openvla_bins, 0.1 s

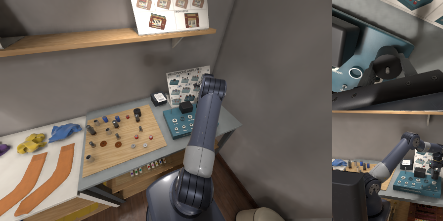R 278 -56 922, 0 70 72, 54 -61 59, 52. Base. Camera 1567, 0 -70 -72

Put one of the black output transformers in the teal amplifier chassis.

127 129 129 128 128 128 96 128 128 128
